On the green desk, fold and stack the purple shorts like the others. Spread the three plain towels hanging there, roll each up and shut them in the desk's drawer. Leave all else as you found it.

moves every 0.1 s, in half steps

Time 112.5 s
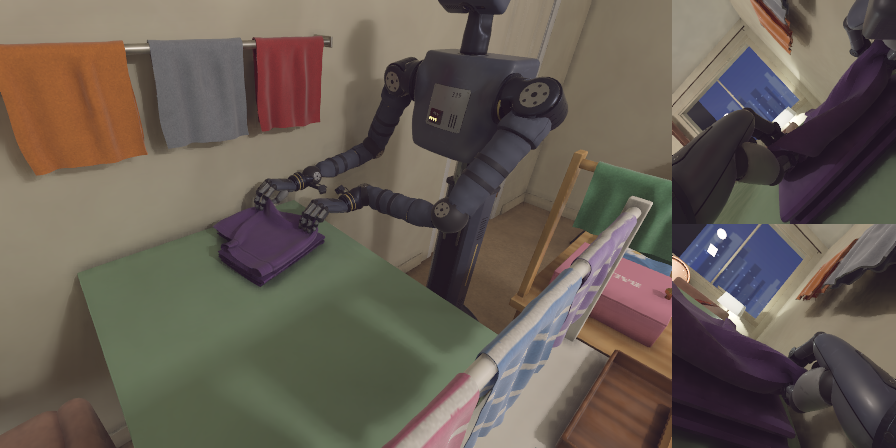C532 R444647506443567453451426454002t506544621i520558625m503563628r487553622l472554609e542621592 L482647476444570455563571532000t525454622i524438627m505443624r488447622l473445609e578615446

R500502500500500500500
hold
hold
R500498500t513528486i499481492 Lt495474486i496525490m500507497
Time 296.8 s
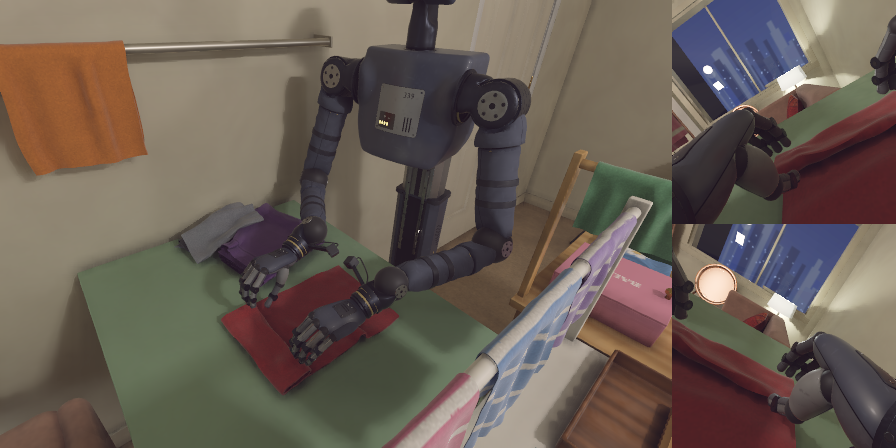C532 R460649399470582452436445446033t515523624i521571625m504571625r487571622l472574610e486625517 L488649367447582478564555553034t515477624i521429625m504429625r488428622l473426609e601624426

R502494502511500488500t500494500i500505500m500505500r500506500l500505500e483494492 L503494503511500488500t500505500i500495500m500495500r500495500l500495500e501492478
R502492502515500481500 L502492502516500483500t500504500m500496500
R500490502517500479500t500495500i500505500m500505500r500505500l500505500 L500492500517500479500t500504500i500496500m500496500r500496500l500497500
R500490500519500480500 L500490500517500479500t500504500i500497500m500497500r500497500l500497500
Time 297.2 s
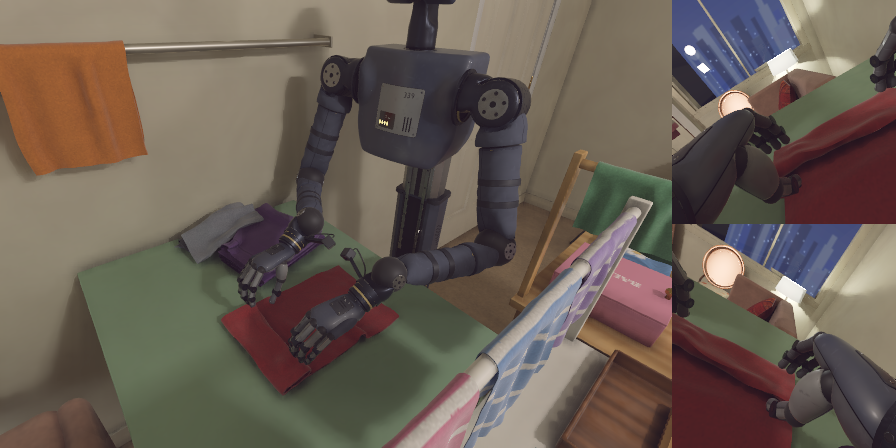C532 R461648400480590461430459442044t515517624i521576625m504576625r487577622l472579610e482623514 L489648368458590487570541559045t515483624i521423625m504423625r488423622l473421609e600623421

R497490495517500481500m500503500r500502500 L498488498517500479500
R494490492515500481500t500498500i500502500r500502500l500502500 L493490494517500481500i500498500m500498500r500498500
R486488489517500481500m500501500 L484490488517500481500m500499500r500499500
R479488483517500481500m500501500e460478458 L477488483515500481500t500501500m500499500r500499500l500499500
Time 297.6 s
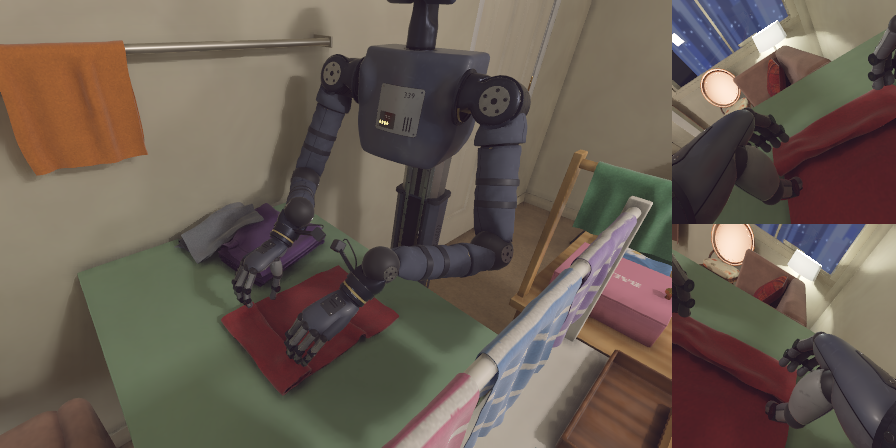C532 R460646399494596472425478438050t515514624i521579625m504579625r487580622l472582610e478621507 L488646367472596500575522563050t515485624i521421625m504421625r488420622l472418609e593620413

R472488479517500481500i500501500e455472455 L474488478515500481500
R472490479514500483500e458470458 L474490478514500483500
R485492486509500490500e473480473 L483492486509500490500
R495496497
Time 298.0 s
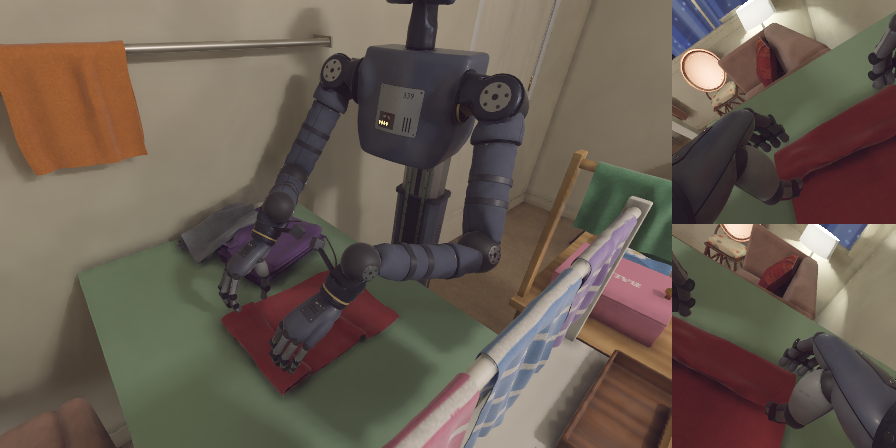C532 R455645395506598482423493436051t515514624i521580625m504580625r487580622l472583610e470616499 L483645363484598509576507564051t515486624i521420625m504420625r488420622l472417609e582615406

hold
hold
R495502495506500491500 L493502494508500492500
R490506491514500483500e480478471 L486506489516500483500l500501500
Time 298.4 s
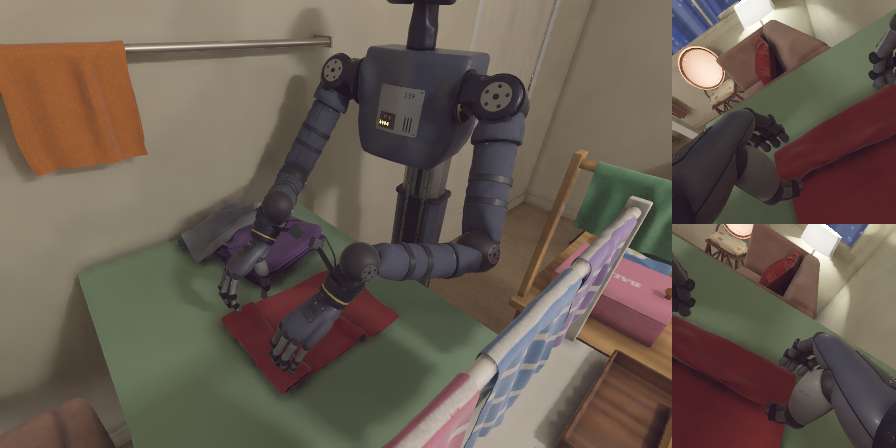C532 R456644395508598484423496436051t515514624i521580625m504580625r487580622l472583610e469615498 L483644363486598511576503564051t515486624i521420625m504420625r488420622l472417609e580614405

R488508489517500479500e477474466 L485506486517500479500
R489510493517500479500 L488508489517500479500
R493508494517500479500 L491508494517500479500e460464468
R497510497517500481500 L493510496517500481500e467460466
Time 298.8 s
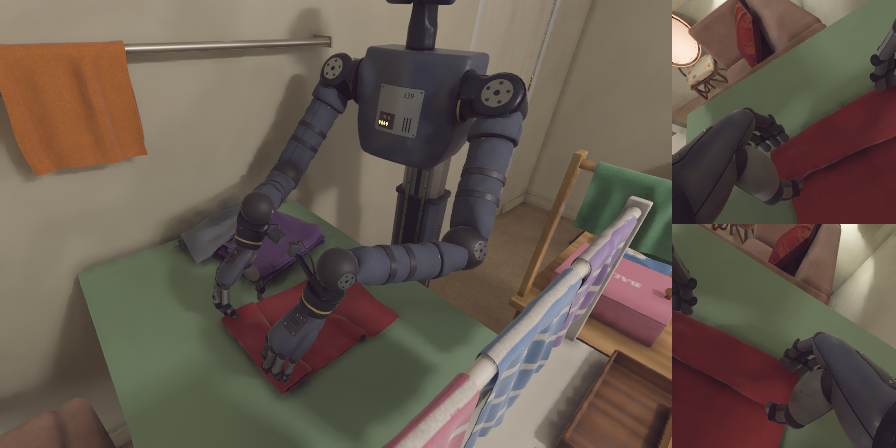C532 R454647394524597497424517437051t515514624i521580625m504580625r487580622l472583610e466610490 L481646362502597525575482563051t515486624i521420625m504420625r488420622l472418609e570607399

R498514498511500486500 L497516495511500488500e480474481
R498520500506500493500 L500520498506500493500
R502520502503500497500 L502520502
R503516503502500498500 L502514502500500498500
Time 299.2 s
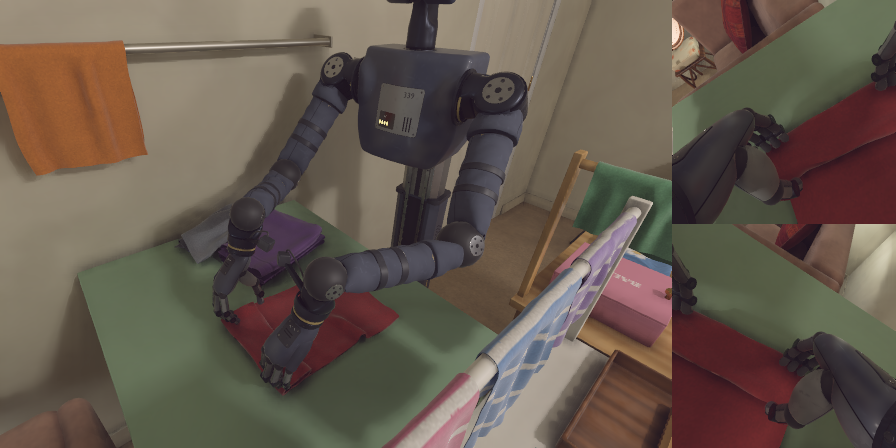C532 R454650394531595503426527438051t515514624i521580625m504580625r487580622l472583610e466608487 L481650361509595530574473562051t515486624i521420625m504420625r488420622l472418609e567604396

R505508503 L505508503
R507502504500500500500 L507502506
R508500508 L510502509
R512500511 L514500511
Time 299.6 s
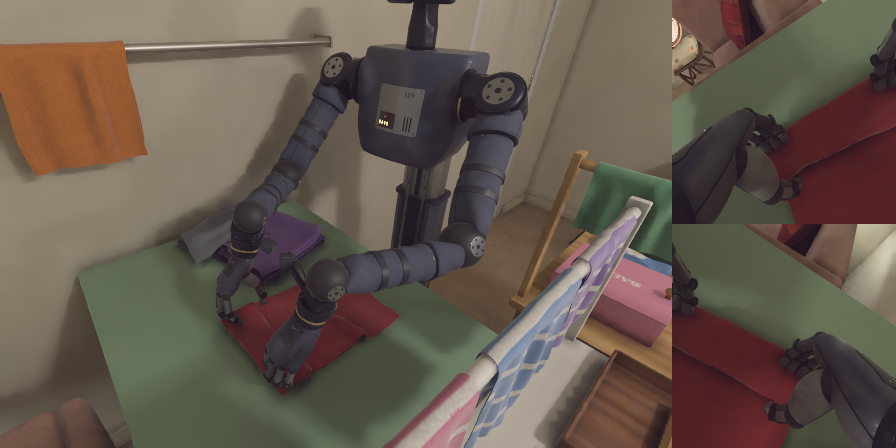C532 R455651395532595504426527438051t515514624i521580625m504580625r487580622l472583610e467609488 L482652362509595530574473562051t515486624i521420625m504420625r488420622l472418609e568605397

R517500516 L517498514
R521498517 L521498517
R524500520 L522500519
R526500522 L526500522
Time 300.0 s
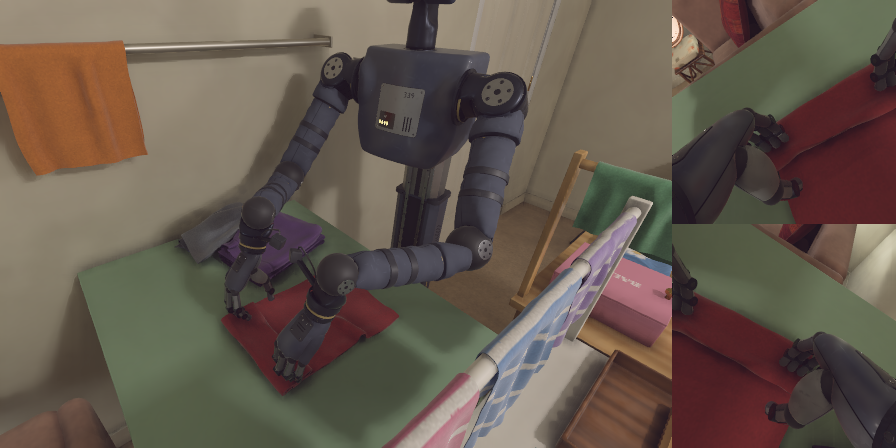C532 R460651398532595504426527438051t515514624i521580625m504580625r487580622l472583610e468612492 L487651366509595530574473562051t515486624i521420625m504420625r488420622l472418609e574608398

R529500525e494508525 L529500525
R528500523e482500525 L527500525
R517500514e486498515 L517500514
R505500505
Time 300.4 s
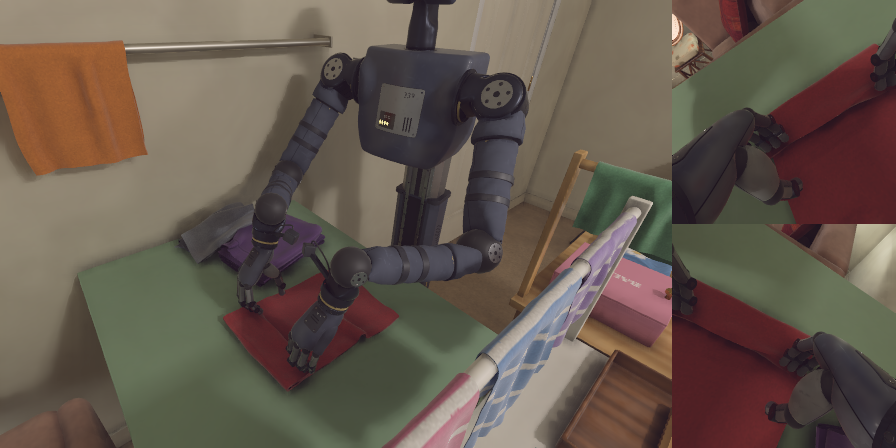C532 R465651403531595504426527438051t515514624i521580625m504580625r487580622l472583610e466613497 L492651371509595530574473562051t515486624i521420625m504420625r488420622l472418609e580611400

hold
hold
R500502500494500507500t500503500i500497500m500497500r500497500l500497500 L502502502494500507500t500497500i500503500m500503500r500503500l500502500
R500504500487500513500t500505500i500498500m500499500r500495500l500494500 L503504505489500514500t501495500i500502500m500501500r500506500l500505500
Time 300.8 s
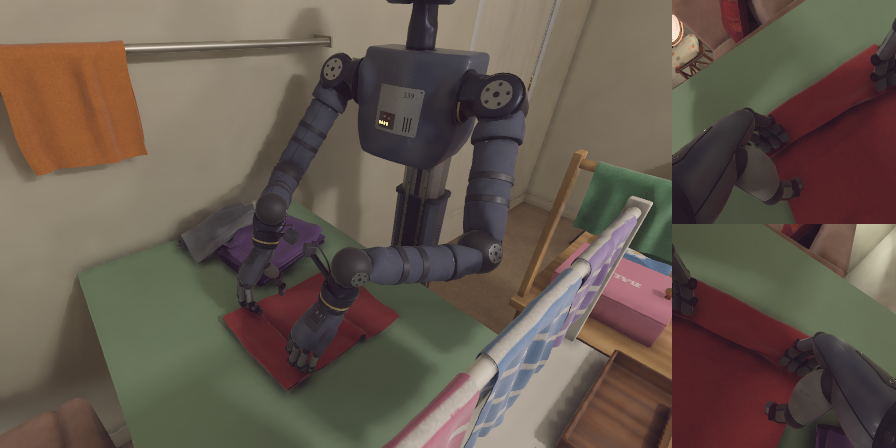C532 R465652403530595502426525438050t515514624i521580625m504579625r487580622l472582610e466613497 L492652371507596529574476562050t515486624i521421625m504421625r488420622l472419609e581612401

R502506500486500517500t500503500i500497500m500497500r500497500l500499500 L505506503486500517500t500497500i500503500m500503500r500503500l500503500
R500506500485500519500t500502500m500499500r500495500l500495500 L505508503486500517500t500498500i500501500m500501500r500505500l500505500
R500508500484500517500t501506499i500496500m500498500r500496500 L503510503486500517500t500493499i500504500m500502500r500504500
R500510500484500517500t500504500i500495500m500495500r500495500l501497499 L503508503483500519500t500496500i500504500m500505500r500505500l500504500
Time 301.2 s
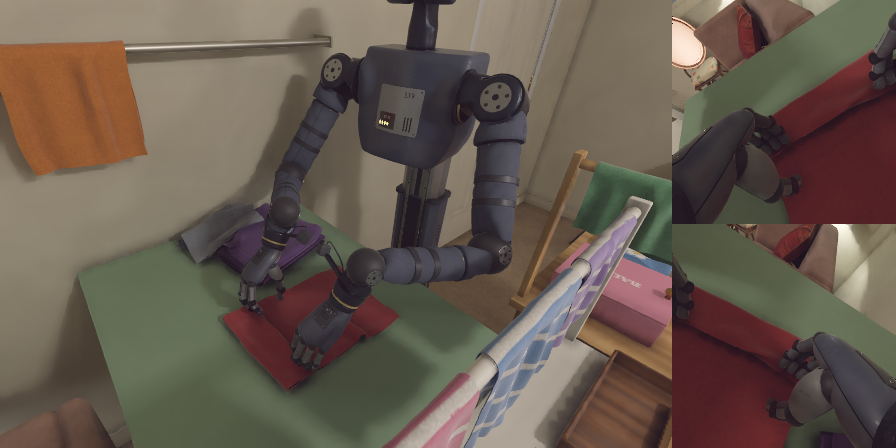C532 R464653402517598491423507436043t515519624i521576625m504577625r487574622l472576610e468616503 L493653371494598518576493564042t515481624i521424625m504423625r488427622l472425609e589615405

R500510500486500517500t500504500i500495500l501497500 L503508503484500517500t500497500i500504500
R502510500486500517500t500503500i500495500m500495500r500496500l500496500 L503510503486500517500t500497500i500504500m500505500r500503500l500504500
R502510500486500517500t500503500i500496500m500495500 L502510502486500517500t500497500i500504500m500505500
R500510500486500517500t500501500i500499500m500499500r500496500l500496500 L502510500486500517500t500497500i500504500m500505500r500503500l500504500
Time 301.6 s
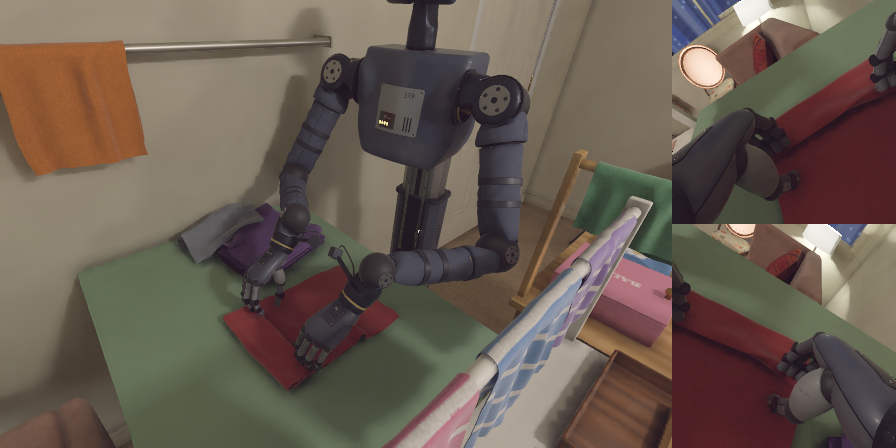C532 R464656402503598480424490436031t515524624i521570625m504571625r487569622l472572609e470618508 L493655371481598506576510564032t515476624i521430625m504429625r488431622l472429609e596618410

R500510500486500517500t500506499i500497499m500499499r500496500l500496500 L502510500486500517500t500497500i500504500m500504500
R500510500486500515500t500499500i501500500m499500500 L503512503486500515500t500500501i500499500m499500500r500504500l500504500
R500506500491500510500t500504499i500498500m500498500r500498500l500497500 L502508502491500510500t500495499i500502499m500501499r500504500l500504500
Rt500508498i500496499m500497500 Lt501489498i500505499m500503499r500504500l501504500
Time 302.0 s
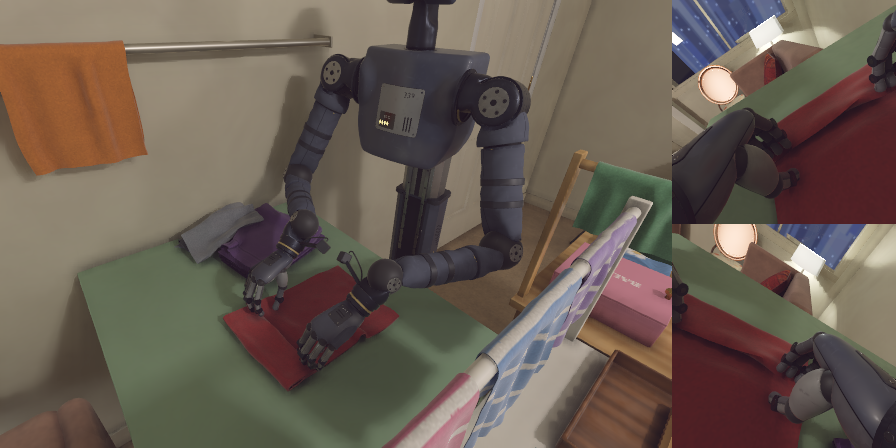C532 R464657402493596471426476438027t516526624i521568625m504569625r487565622l472567609e473620511 L493657371470595497574525562027t515474624i521432625m504432625r488435622l472433609e600620415

Rt501512497i500493498m500496499r500498500 Lt501487497i500507499m500504499
Ri500494499l500498500 Lr500502500
Rt500506499i500496500m500497500r500498500 Li500504500m500503500r500503500l500502500
Rt500503500r500498500l500498500 Lt500501500i500501500l500503500
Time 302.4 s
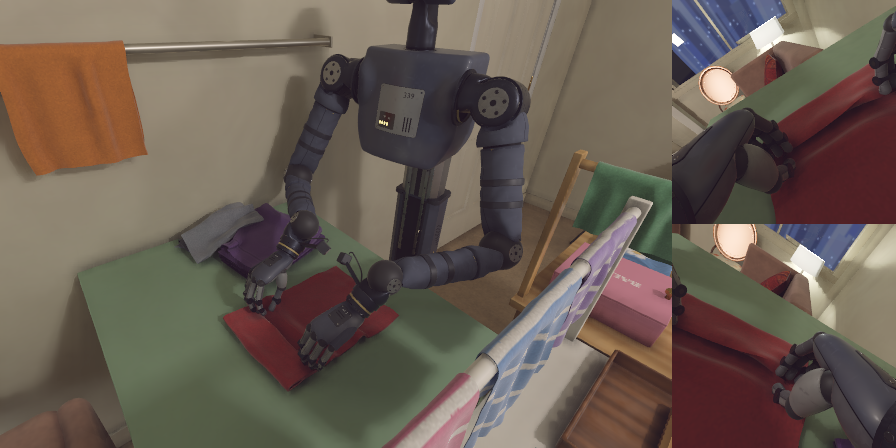C532 R463657402492596471426475438010t516538621i521561624m504565624r487564622l472565609e473620511 L492657371470595497574525562009t516461621i521439624m504436624r488438622l473436609e600620415

Rt500502500i500498500m500497500r500497500l500497500 Lt499504501r500503500
Rt500500501i500499500r500497500 Lt499504502i500499501l500502500
R497502497500500498500t499495501i500502500m500501500r500500499l500501500 L498500498502500498500t499505502i500497501m500499501r500499500l500498500
R495500497503500497500t499489503i500507502m500505501r500506500l500507500 L497500497503500497500t500509502i500494501m500495501r500493500l500493500
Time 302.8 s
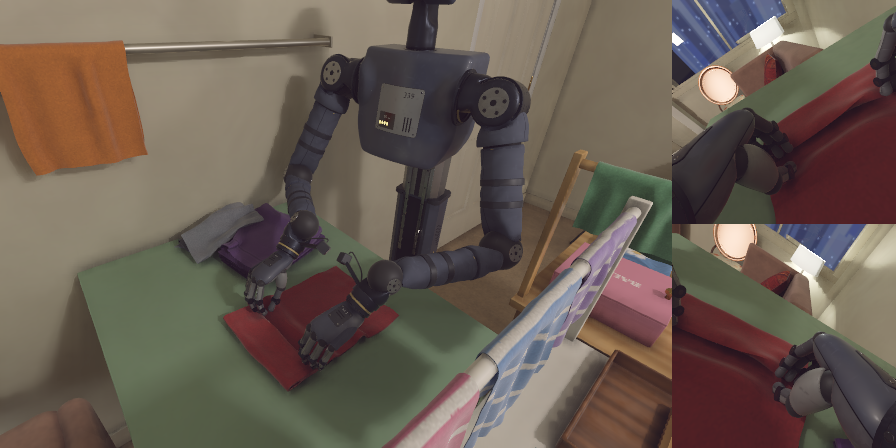C532 R463657401493596472426476438008t516538622i521560624m504563624r487561622l472563609e473620511 L492657371471596498574524562013t515466623i521438625m504437624r488440622l473438609e600620415

R495500497503500495500t499485502i500511501m500508501r500510500l501509500 L495500497503500497500t500511501i500492500m500492501r500491500l500489500
R495500495503500495500t499489502i500508501m500506501l500507500 L495500497503500497500t500508501i500495501m500495501l500493500
R495500495503500497500t500488501i500508500m500507500r500510500l500508500 L497502497503500497500t500511500i500494500m500492500r500493500l500493500
R495502497503500497500i500504500m500504500l500505500 L497502497503500497500t500510501m500495500r500495500
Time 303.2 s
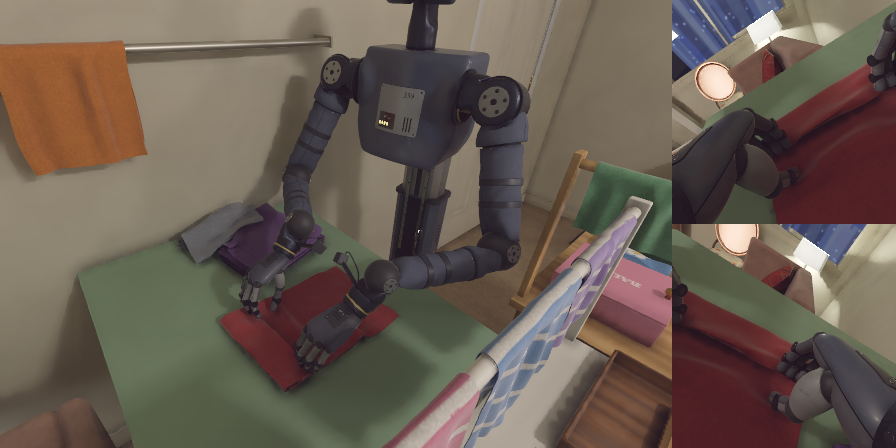C532 R462657401496596474425480437030t515526624i521571625m504571625r487572622l472573610e472619509 L491657370473596500575521563028t515473624i521430626m504430625r488431622l473428609e598620413

R495502497503500495500t500487500i500505500m500506500r500509500l500506500 L497502497503500497500t499512501i500495500m500494500r500494500l500495500
R497502497505500495500t500488500m500503500r500503500 L497502497503500497500t499512500i500496500m500496500r500495500l500496500
R497502495t500486500i500505500m500505500r500503500l500505500 L497502497503500497500t499512500i500496500r500496500l500496500
R495502495502500498500t500487500i500505500m500504500r500502500l500504500 L497504497503500497500t499512500i500496500m500497500r500496500l500496500
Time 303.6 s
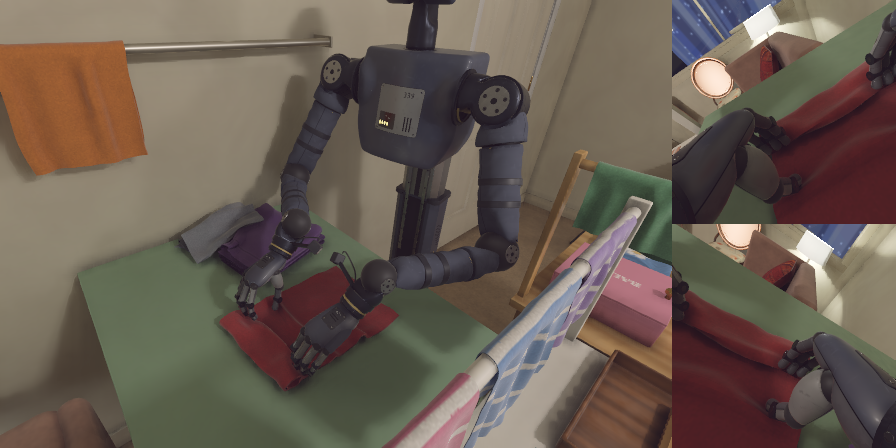C532 R461657400499597476424484437045t515516624i521576625m504576625r487579622l472579610e471618508 L491657369476597502575518563044t515483624i521425625m504424625r488424622l472422610e596619412

R495502497t500487500i500505500m500505500r500503500l500505500 L497502497t499510500
R497502497500500498500t499488500i500505500m500505500r500504500l500505500 L497504497502500498500t500511500i500496500m500496500r500496500l500496500
R497504497502500498500t499490500i500504500m500505500r500504500 L497504497502500498500
R495504497502500498500t499490499i500506500m500506500r500506500l501502500 L497504497t500509500i500496500m500496500r500496500l500496500
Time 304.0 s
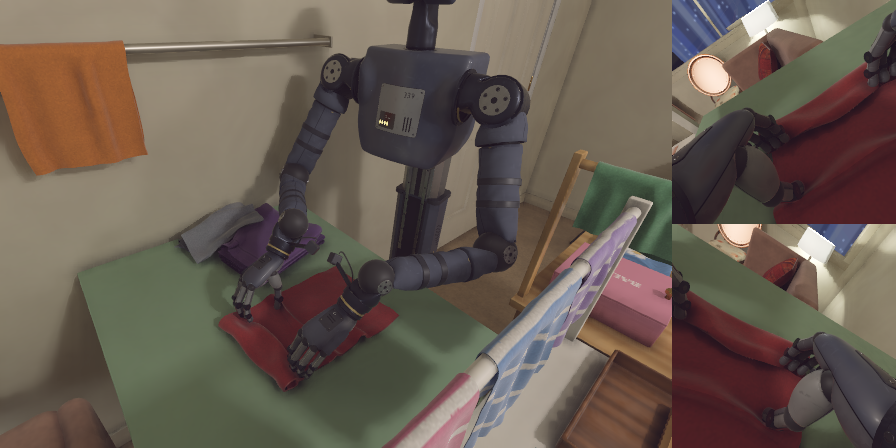C532 R460657399500597478424486437062t516505624i521582625m504583625r487583621l472586610e470618506 L490657369477597504576515564055t515491624i521421625m504420625r488420622l472417610e594619411

R495504497i500504500l501503500 L497504497500500498500
R495504497500500498500t499492499i500505500m500505500r500505500 L497504497503500497500t499507500i500496500m500496500r500496500l500497500
R495504497502500498500t499494500l500503499 L497504497
R495502497t499494500i500505500m500504500r500505500l500505498 Lt499506499i500496500m500496500r500496500l500497500
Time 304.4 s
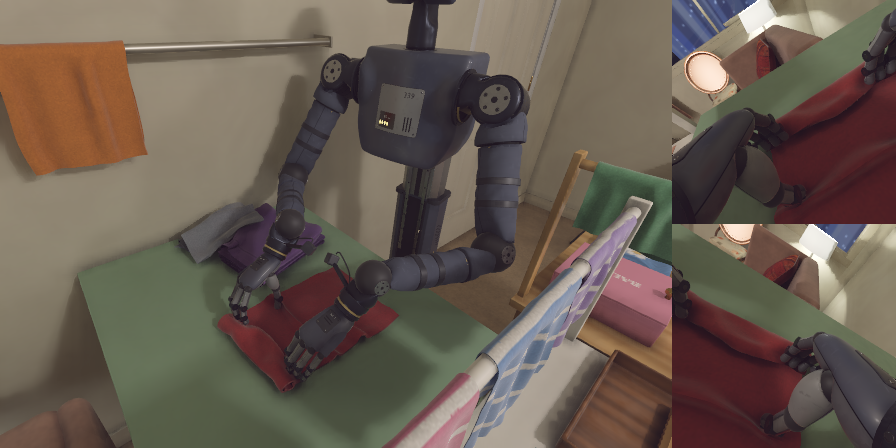C532 R459657398502598479424488436074t516499624i521588625m504588625r487589622l473589609e470617505 L489657368479598505576513564064t515495624i521417625m504416625r488416622l472413610e593618410

R497502497500500498500m500503500e493494496 L498504498i500497500
R497502497t498494499i500506500m500505500r500505500l500504499 L497504497500500498500t500506499i500496500m500496500r500496500l501498499
R495502497t499495500i500505500 L497502497l500498499
R495502497502500500500t499494499i500505500m500505500r500504500l500504499 L497502497t500506500i500496500m500496500r500496500l500496499
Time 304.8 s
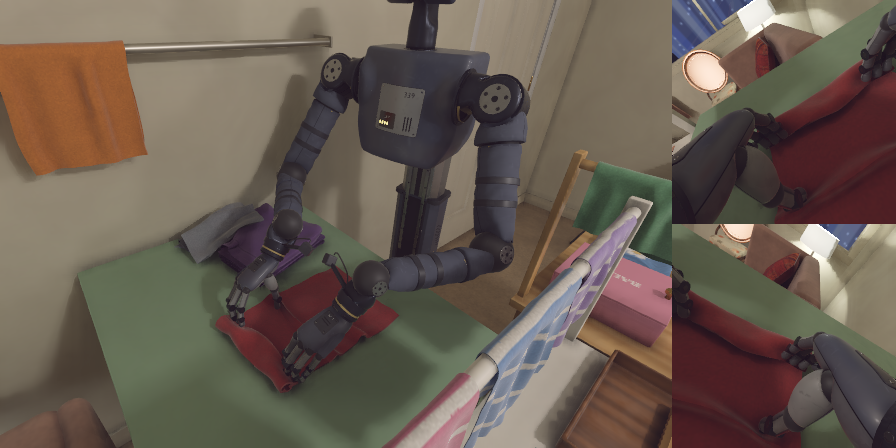C532 R458657397503598479424489436083t515495624i521594625m504593625r487594622l473594607e469616504 L488657368480598506576512564070t515498623i521413625m504413625r488412622l473413610e592618409

R495502497t499496500r500503500 L497502497500500500500t499504500i500496500m500496500
R495502497500500498500t499498500i500501500 L497502497i500496500m500496500
Lt499502500i500498500m500498500
R498502500t500502500i500499500m500499500r500497500l499499501 L500502498500500500500t500501500m500500501
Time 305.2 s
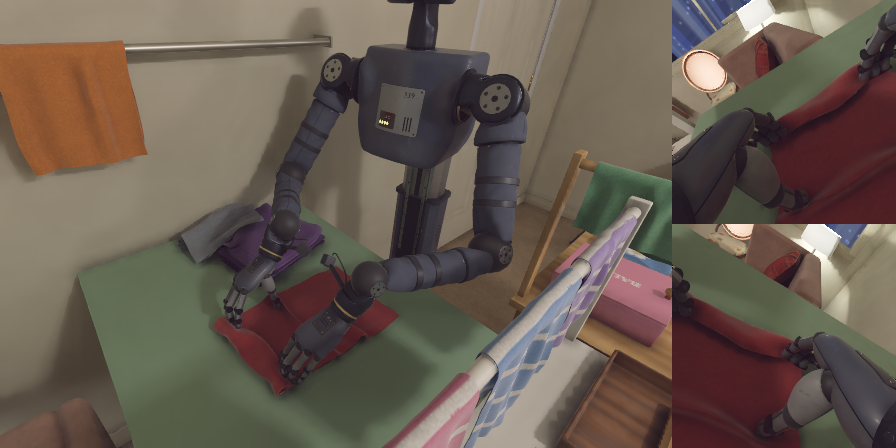C532 R458657397504598480424491436088t515493624i521596625m504596625r487596622l473596607e468616503 L488657367480598506576512564077t515501624i521409625m504409625r488409622l473409609e591617409

Rt500509502i500496501m500497501r500494500l499496502 Lt500498501i500501500m500501500r500503500l500501500
Rt500515502i500494501m500496500 Lt500491501i500504500m500502500r500505500l500504501
Rt500515502i500494501m500496500 Lt500485501i499507501m500504500
Lt500483500i499507500m500504500r500503500
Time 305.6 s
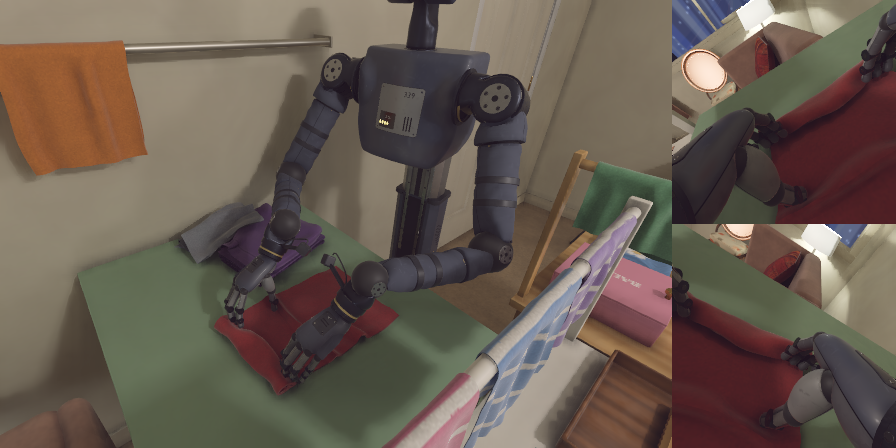C532 R458657397504598480424491436073t516503626i521591626m504592625r487591622l472592608e468616503 L488657367480598506576511564067t515494625i521413626m504411625r488414622l473416610e591617408

R498502500500500502500t500504500r500498500l501499500 Lt500489500i500505500m500504500r500503500l499499499
Rt500500499i500500499l501498501 L498502500500500500500t500495499i500504499m500505499r500506500l499502499
Rt499498499i500501499r500498500 Lt500497500i500505500m500506500r500508500l499504498
Rm500499500r500498500l500498501 Lt500499500m500505500r500508500l499505498
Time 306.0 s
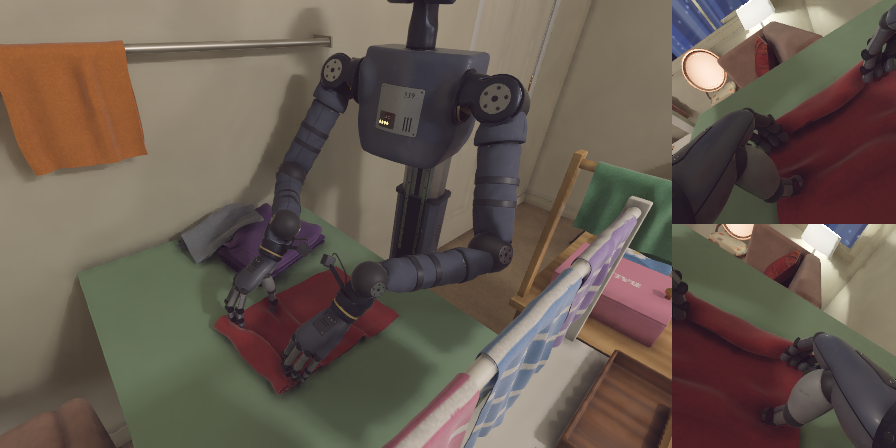C532 R458657397504598480424490436070t516505625i521589626m504591625r487589622l473590609e468616503 L488657367481598506576511564050t516484624i521420625m504417625r488420622l473420610e591617408

R498502500i500499500m500498500r500496500l500497500 Li500503500m500504500r500506500l500504499
Rt499498500i500499500 Li500502500m500503500r500505500l500504500
Lm500503500
Lr500502500l500503500
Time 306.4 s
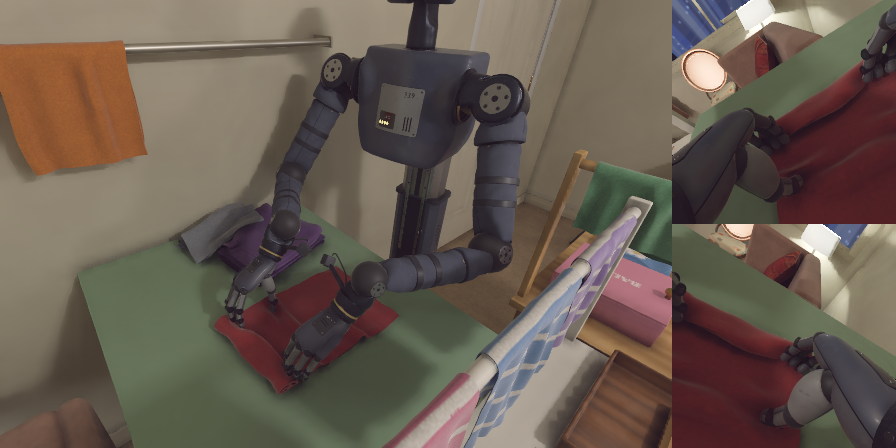C532 R458657397504598480424490436070t516504625i521589626m504589625r487585622l473587609e468616503 L488657367480598506576511564046t516483625i521423625m504422625r488427622l473425609e591617408

Rt499498499 Li500501500m500502500r500502500
R502500500 L500500500t499499500r500501500
R505494505497500503500r500499500l500499500 L505494503497500503500t499503500i500497500m500497500r500495500l500495501
R508486508494500507500m500499500 L508486508494500507500r500493500l500493500
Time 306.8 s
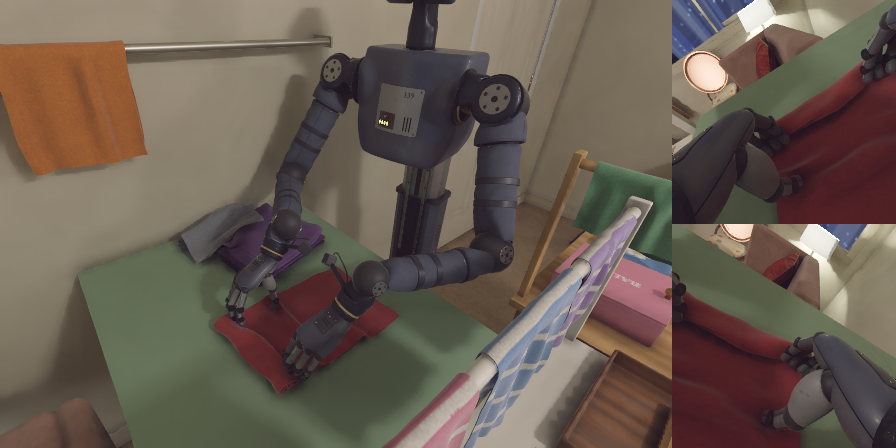C532 R458656397502598479424488436071t515503624i521589626m504589625r487585622l473586609e468616504 L488656367479598505576513564047t515484625i521422625m504422625r488425622l472423610e592618409

R508482508494500507500t500498500i500502500m500501500r500503500l500503500 L508482508494500507500t500513500i500487500m500487500r500486500l500484499
R507482504494500507500t500497500i500504500m500504500r500507500l500504500 L505480503494500507500t500504500i500496500m500496500r500493500l500493499
R502482500494500507500t500497500i500505500m500506500r500510500l500506499 L502482500494500507500t500509500i500492500m500492500r500489500l501493499
R498480498494500507500t499500500i500501500m500502500r500505500l500504499 L497480497494500507500t500503500i500497500m500497500r500495500l501499500
